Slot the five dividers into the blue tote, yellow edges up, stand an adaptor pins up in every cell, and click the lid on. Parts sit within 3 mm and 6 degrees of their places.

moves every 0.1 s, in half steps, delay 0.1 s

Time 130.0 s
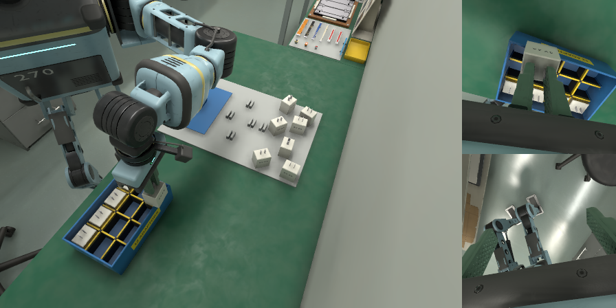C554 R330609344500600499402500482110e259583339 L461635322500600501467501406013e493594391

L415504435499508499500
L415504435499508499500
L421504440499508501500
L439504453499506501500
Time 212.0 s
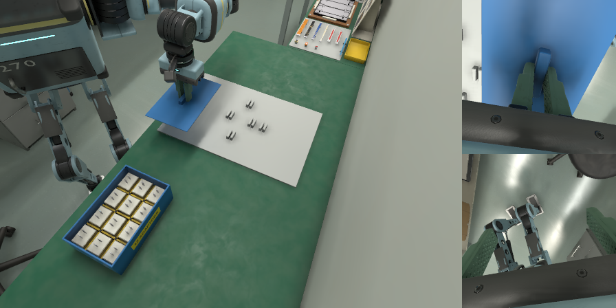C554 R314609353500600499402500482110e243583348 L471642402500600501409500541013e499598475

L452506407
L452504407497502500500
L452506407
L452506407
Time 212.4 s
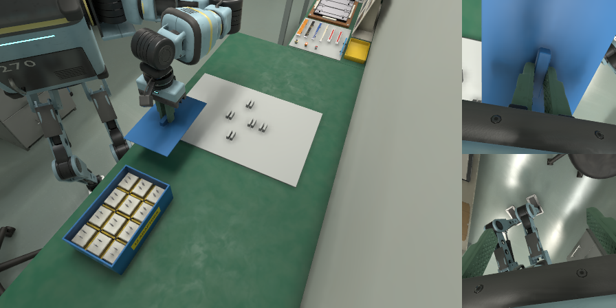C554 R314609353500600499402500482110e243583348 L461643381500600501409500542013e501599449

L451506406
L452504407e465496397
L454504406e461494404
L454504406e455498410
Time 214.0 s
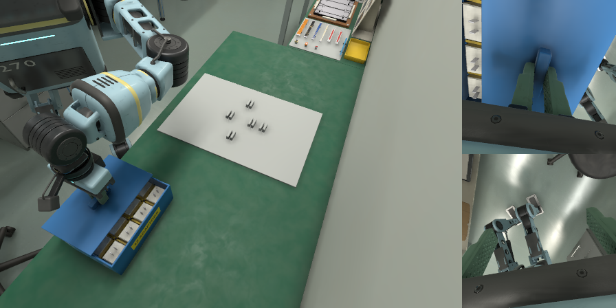C554 R314609353500600499402500482110e243583348 L431647323501600500410500543013e467599390

L536504485
L546506481499500501500
L544506482
L531508486
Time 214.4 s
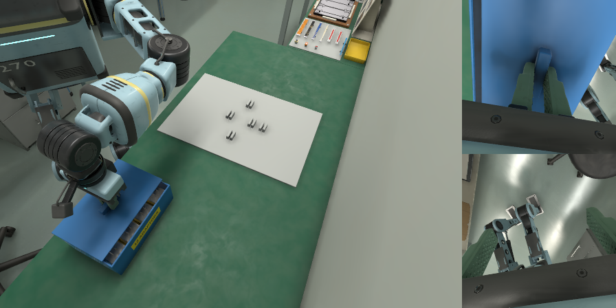C554 R314609353500600499402500482110e243583348 L439648320500600500410500543013e468600391

L516510493
L504512499
L503512500
L500514500
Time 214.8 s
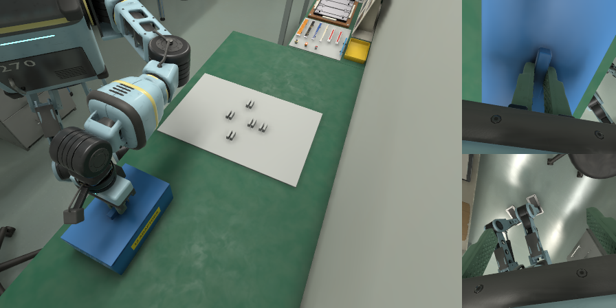C554 R314609353500600499402500482110e243583348 L442651319500600500410500543013e468601391

L500518500
L500526500
L500532500
L500534500
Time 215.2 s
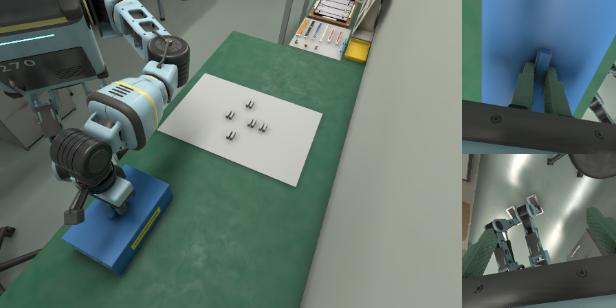C554 R313609353500600499402500482110e243583348 L442651318500600500410501543013e468601391

hold
hold
L501522501
L501512501
L501502501
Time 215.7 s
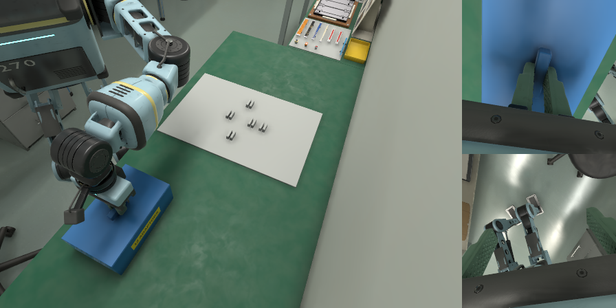C554 R313609353500600499402500482110e243583348 L442651318500600499410501543013e468601391

L501494501
hold
L500492500
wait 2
L500494500503500500513
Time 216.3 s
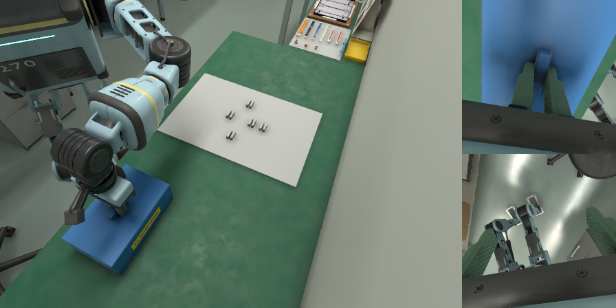C554 R314609353500600499402500482110e243583348 L442651318500600499410500543013e468601391

hold
hold
hold
L501502501
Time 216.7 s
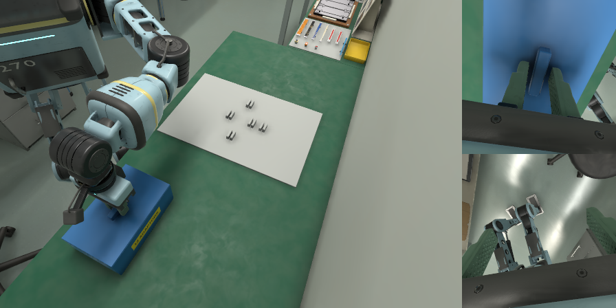C554 R314609353500600499402500482110e243583348 L442650318500600500410500543026e468601391

hold
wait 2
L500482500
L499462501500500500534
L497442511
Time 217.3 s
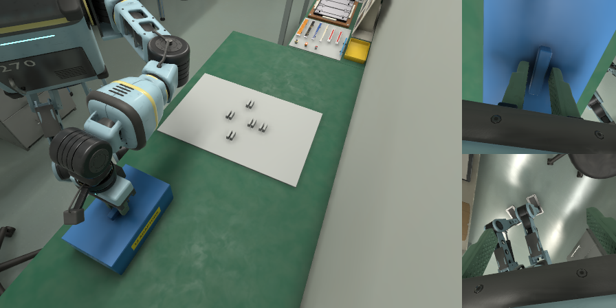C554 R314609353500600499402500482110e243583348 L442649319500600501410500543026e468600391

L495430527
L493428545
L489436563500500500500e539468538
L489442575e542456543
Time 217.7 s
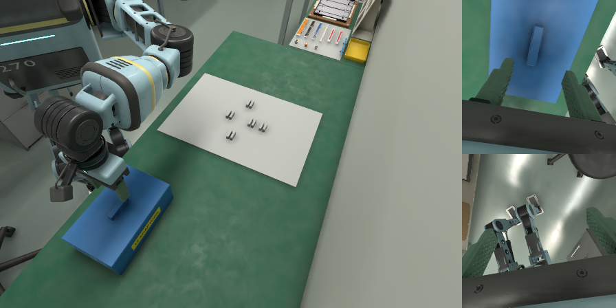C554 R314609353500600499402500482110e243583348 L441635324500600500410500543060e471594394

L487448579e540458545
Re500500500 L486452575e532460542
L487456568e525456540
L491466551e516464531
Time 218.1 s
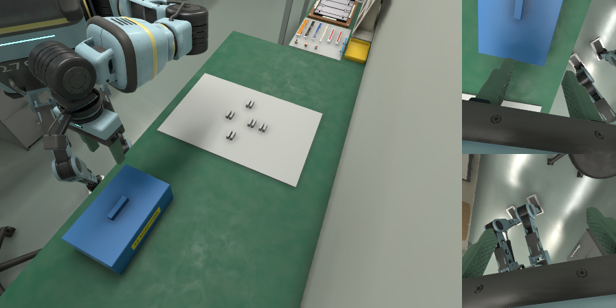C554 R314609353500600499402500482110e243583348 L438623340500600500410500543060e480585403

L494478534
L497492517
hold
L500500500
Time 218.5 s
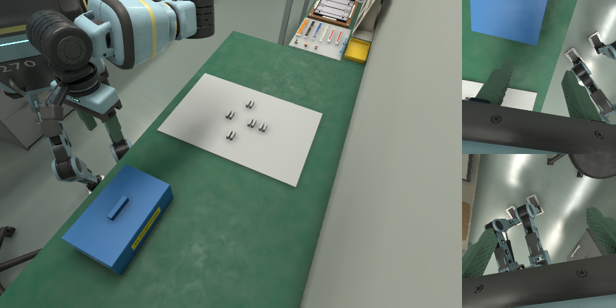C554 R314609353500600499402500482110e243583348 L437618348500600500410500543060e482580408

hold
hold
hold
hold
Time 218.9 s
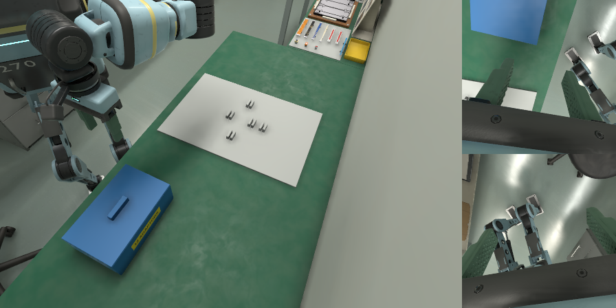C554 R314609353500600499402500482110e243583348 L437618348500600500410500543060e482580408

hold
hold
hold
hold
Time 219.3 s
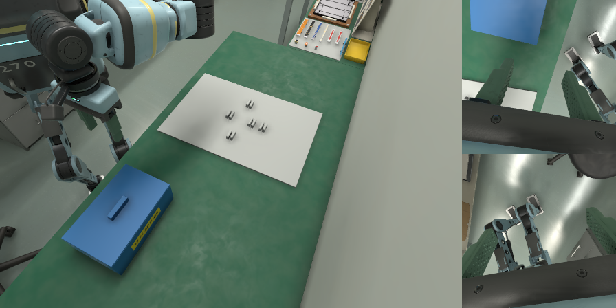C554 R314609353500600499402500482110e243583348 L437618348500600500410500543060e482580408

done
